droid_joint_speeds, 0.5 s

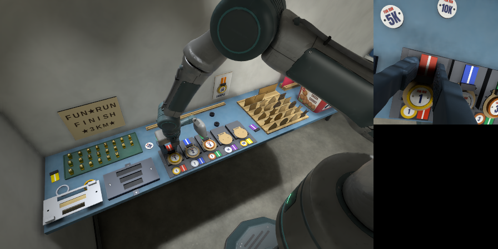R joints -18 63 93 -34 21 -113, 619 134 35, 17 -15 -97, -33 -94 9, 29. Torso joints 211. Base. Camera 195 440 733, 51 -46 -73, -67 -74 0

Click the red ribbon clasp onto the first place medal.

[0.00, 0.00, 0.00, 0.01, 0.00, -0.01, 0.51, 0.000, 0.000, 0.000, 0.000]
